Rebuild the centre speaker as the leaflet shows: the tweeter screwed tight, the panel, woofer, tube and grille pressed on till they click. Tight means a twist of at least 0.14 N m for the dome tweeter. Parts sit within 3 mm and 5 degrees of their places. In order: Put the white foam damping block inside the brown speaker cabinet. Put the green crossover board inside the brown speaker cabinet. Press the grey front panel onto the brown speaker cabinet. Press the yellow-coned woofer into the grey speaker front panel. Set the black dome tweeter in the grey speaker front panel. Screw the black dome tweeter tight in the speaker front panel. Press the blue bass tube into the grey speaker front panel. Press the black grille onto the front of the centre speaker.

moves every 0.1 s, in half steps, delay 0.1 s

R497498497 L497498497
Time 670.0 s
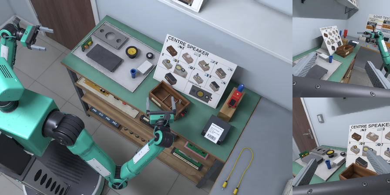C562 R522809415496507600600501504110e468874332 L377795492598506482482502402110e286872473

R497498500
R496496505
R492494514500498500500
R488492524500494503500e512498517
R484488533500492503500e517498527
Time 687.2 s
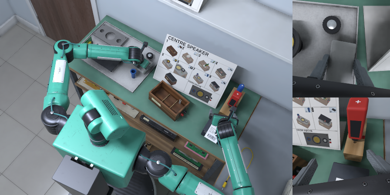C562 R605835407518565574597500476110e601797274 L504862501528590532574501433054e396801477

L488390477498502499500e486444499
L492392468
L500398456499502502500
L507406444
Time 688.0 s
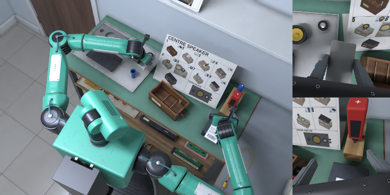C562 R605835407518565574597500476110e601798274 L506826480529590532573500432054e397781477

L549510404500502500500
L551524408
L553536412
L556542414
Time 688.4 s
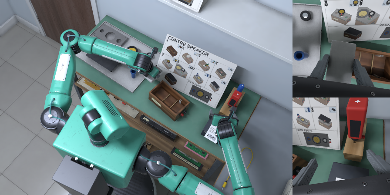C562 R605835407518565574597500476110e601797274 L517829460529590531572501431054e411779476

L558548421500502500500
L562554429
L568556444
L570552461500502497500e579528476
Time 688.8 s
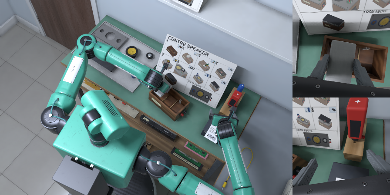C562 R605835407518565574597500476110e601797274 L530840445529591531572501430054e430783473

L546532478
L516510493
hold
hold
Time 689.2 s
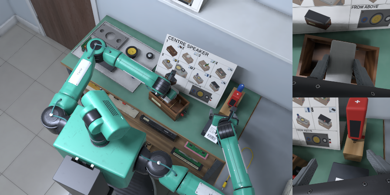C562 R605835407518565574597500476110e601797274 L538846441530590531571500430054e441787469

hold
hold
L497522497
L495544496
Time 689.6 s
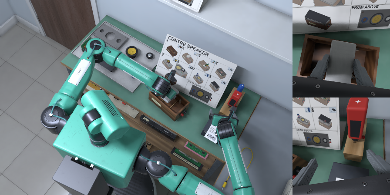C562 R605835407518565574597500476110e601797274 L538846441530590531571500430054e441787470

L495558496500502500500
L496556499
L496556499
L496552499
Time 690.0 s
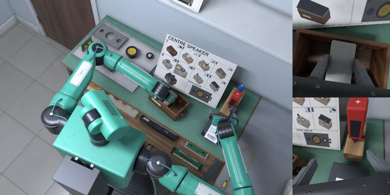C562 R605835407518565574597500476110e601797274 L538858441530591530571500429054e441794470

L496542499
L498526499
L500512497
L501506496
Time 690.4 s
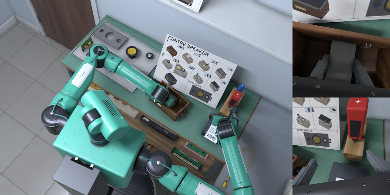C562 R605835407518565574597500476110e601797274 L538866440530591530571500429054e442799469

L501502496
L501504496
L498508499
L496512499500500500500
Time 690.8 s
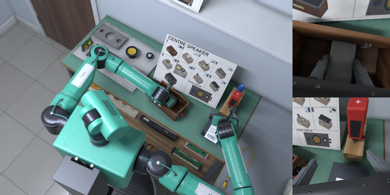C562 R605835407518565574597500476110e601797274 L538867440530590531571500430054e442800469

L496508499
hold
hold
L496504499502500501515
L496504499502500501511
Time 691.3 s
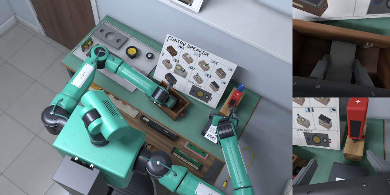C562 R605835407518565574597500476110e601797274 L538868440530591530571500430054e442801469

L497502500
hold
hold
hold
L498464499
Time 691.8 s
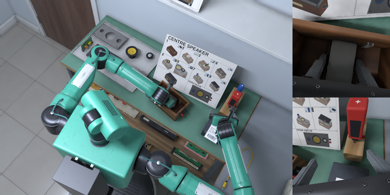C562 R605835407518565574597500476110e601797274 L538869440529591531571501430065e443801469

L496432499e493460505
L487418507501500498500e485450509
L471424517e466454514
L446436538504498495500e436462523
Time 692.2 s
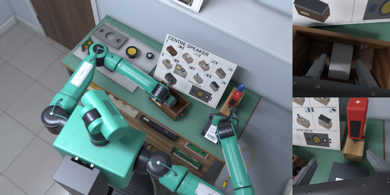C562 R605835407518565574597500476110e601797274 L537858441530590531571501430065e441794470

L422450555505496494494e408472528
L407460564508496493500e395474525
L403466566508496493494
L403474566508496493500
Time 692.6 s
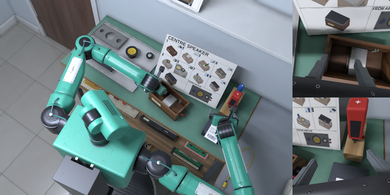C562 R605835407518565574597500476110e601797274 L523847451533588535572500431059e424787475

L405478567508496493494
L405484567507496495500e378496502
L402488567507496495494e377498493
L402490567508496493500e376500485
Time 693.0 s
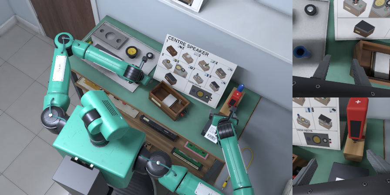C562 R605835407518565574597500476110e601797274 L504842465536584540574500433047e398786477

L400494566508496493494e378508476
L402496567508496493500e381510469
L402498567508496493497e385512461
L400500566507496495500e390510455
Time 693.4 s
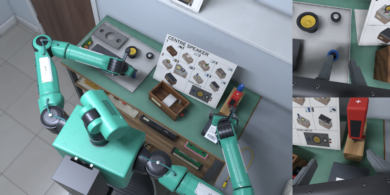C562 R605835407518565574597500476110e601797274 L484841480539580546576500435035e372787473

L402502567507496495500e394514450
L402504567508496493500e400516445
L402506567508496493500e410516443
L400508566509496495500e421514442
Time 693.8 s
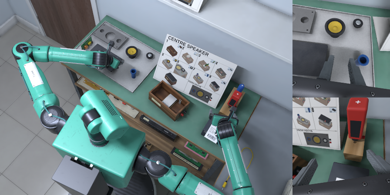C562 R605835407518565574597500476110e601797274 L464841494541576551578500437032e349789462

L400506566509496495500
L403506566508496493500
L403506566508496493500
L400508566508496493500
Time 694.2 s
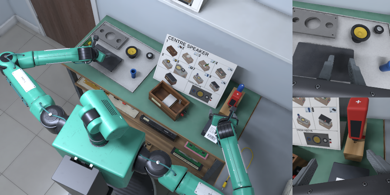C562 R605835407518565574597500476110e601797274 L444843509543571556579500439032e333792450

L402508565509496495500
L403508566509496495500
L410506561508496493500
L441502538
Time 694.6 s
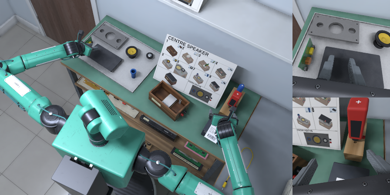C562 R605835407518565574597500476110e601796274 L424845523544565561581500441032e323794439

L477500512
L500496500502500501500
hold
hold
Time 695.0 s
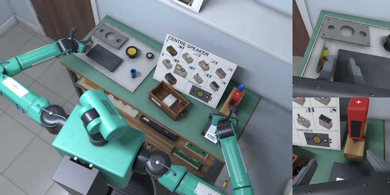C562 R605835407518565574597500476110e601796274 L417846529545563563582500442032e321795436

hold
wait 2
L501498498
hold
hold
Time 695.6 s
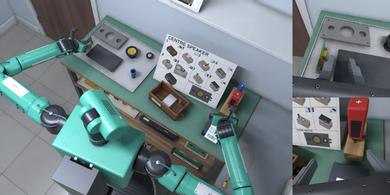C562 R605835407518565574597500476110e601796274 L417846529545563563582500442032e321795436

hold
L487514523
L474530548e512498520
L465538562500502500500e517498524
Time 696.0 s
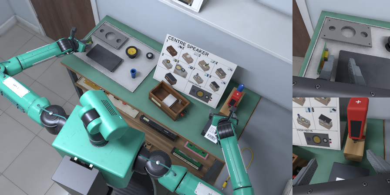C562 R605835407518565574597500476110e601796274 L416848532544563563582500442032e322795437

L468536559e517502524
L476536545e520504526
L489536530
L499534517
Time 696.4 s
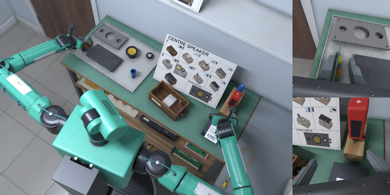C562 R605835407518565574597500476110e601797274 L411856543545563563581500441032e325795442

L502532510
L503520503
hold
hold
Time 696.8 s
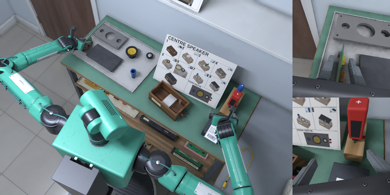C562 R605835407518565574597500476110e601797274 L411862546545563563581500441032e328796445

hold
L498498499500500500493
hold
L500498497500500500493
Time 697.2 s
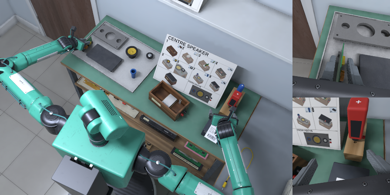C562 R605835407518565574597500476110e601797274 L411861546545563563581500441025e328796445

hold
L500498497500500500493
hold
L500498500500500500496
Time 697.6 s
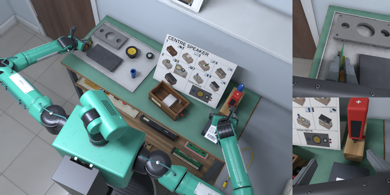C562 R605835407518565574597500476110e601797274 L411861545545563563581500441011e328796445

hold
L498498499500500500497
L500498497
hold
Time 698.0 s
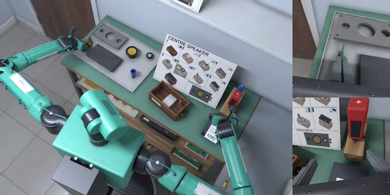C562 R605835407518565574597500476110e601797274 L411861546545564563581500441002e328796445

hold
L500472497
L505448494
L526436475
L552440452500502497500
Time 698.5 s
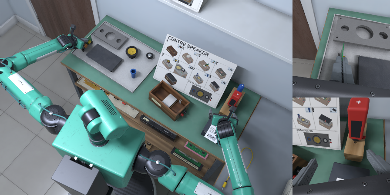C562 R605835407518565574597500476110e601797274 L411857545545564563581501441001e327796444

L569448437
L578456432500502500500e507492508
L582462427500504500500e513492513
L583466426500504500500e518490519
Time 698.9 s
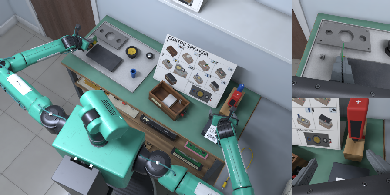C562 R605835407518565574597500476110e601797274 L424846533546563562580500440001e326794443

L584472424500504500500
L586472423
L586478423500504500500
L586480423e540494540
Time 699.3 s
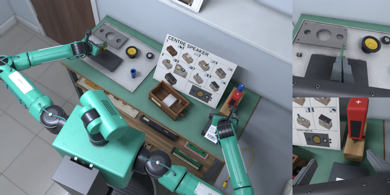C562 R605835407518565574597500476110e601797274 L441840518547563561579500438001e330793447

L584482424e552494547
L586484423500504500500e556494548
L586488423e564496552
L584490421500504500500e578496553
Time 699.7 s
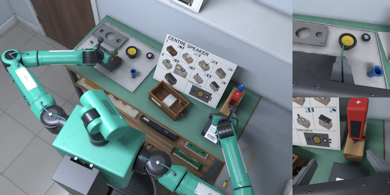C562 R605835407518565574597500476110e601797274 L459837501549563560577501437001e340792456

L586488423e587496555
L585492420500504500500e591498553
L585494420e603498550
L584496421501504498500e607500545
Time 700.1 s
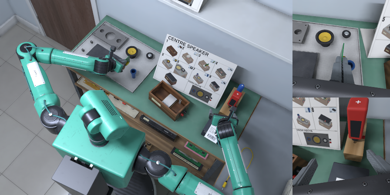C562 R605835407518565574597500476110e601797274 L477835485550564559576501435001e358791467

L586496423e619504540
L584498421500504500500e622502534
L585502420e634504526
L585500420500504500500e633504517
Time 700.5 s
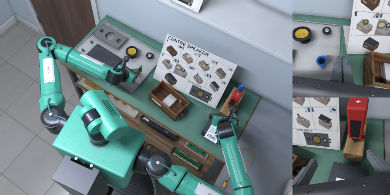C562 R605835407518565574597500476110e601797274 L494835469551563558574501433001e382792476

L584504421e629506509
L583504423500504497500e632508496
L583506420e630514489
L584506421500504500500e628512482
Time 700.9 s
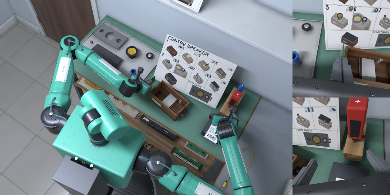C562 R605835407518565574597500476110e601797274 L512836452553564557573500432001e410792477

L581510422500504500500e622514473
L575510427e610514468
L546504452e570508477
hold
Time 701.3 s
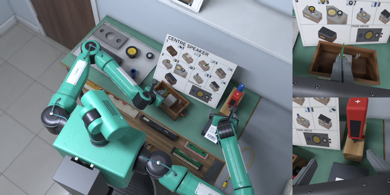C562 R606835407518565574597500476110e601797274 L530838436554564555572500430001e435795472

L496498499
L494498501
hold
hold
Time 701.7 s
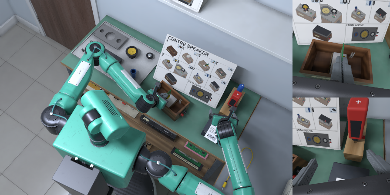C562 R605835407518565574597500476110e601797274 L532838434554563555572500430001e438795471

L518500497499502502500
L539504496495502503500
L549506496495500503500
L548506495495500503500
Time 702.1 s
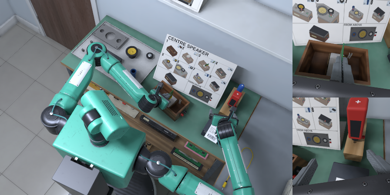C562 R605835407518565574597500476110e601797274 L536839434554565554571500429001e441796470

L546506494495502503500
L543506494495502503500
L527508496
L508510499
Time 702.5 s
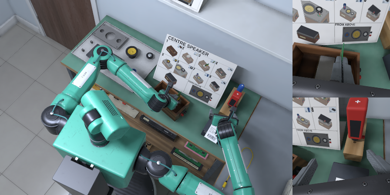C562 R605835407518565574597500476110e601797274 L547841433552569551571499429001e448797466

L502510501
L503506505
L500506503503500497500
L497512497507500495500
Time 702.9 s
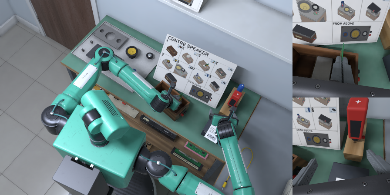C562 R605835407518565574597500476110e601797274 L549843433552569551571499429001e450799465

L494522495508500493500e505508497
L494530495509500492500
L493534497
L494534498
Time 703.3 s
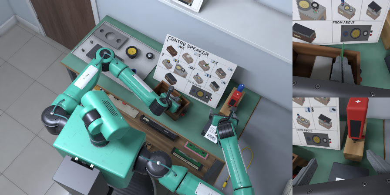C562 R605835407518565574597500476110e601798274 L548848433554564554571500429001e450801465

L496542499
L497548500
L497544497
L497530497
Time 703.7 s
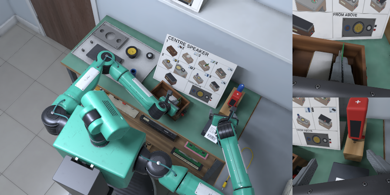C562 R605835407518565574597500476110e601797274 L548857433555563555571500429001e450807465

L496514499
L496502499
hold
hold
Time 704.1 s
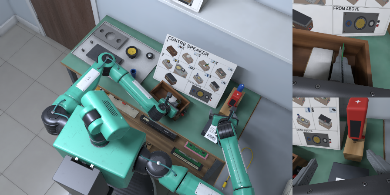C562 R605835407518565574597500476110e601797274 L548861433555563554571500429001e450809464

L496502499500500500517
hold
hold
L498496499
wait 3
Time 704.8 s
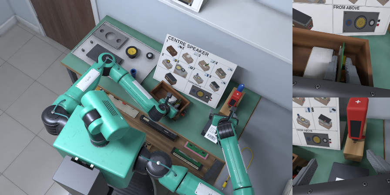C562 R605835407518565574597500476110e601797274 L548861432555563554571500429018e450809464

hold
L497498500
L496498502
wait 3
L494464501e495478506
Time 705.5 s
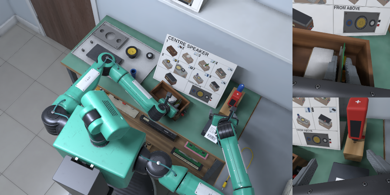C562 R605835407518565574597500476110e601797274 L548861433555563554571500429018e450809464

L487436510e488458511
L464432538e455454528
L440452568500498500540e424468537
L425464586500496500540e403470540
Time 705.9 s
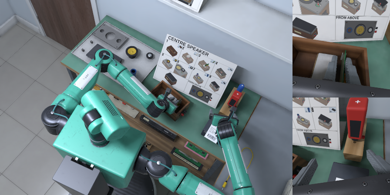C562 R606835407518565574597500476110e601797274 L545852436555563555571500429018e446803467

L424472588501496498540e401476533
L425478586501496498540e398478528
L424482588500496500523e392484523
L421484588500496500500e392484516
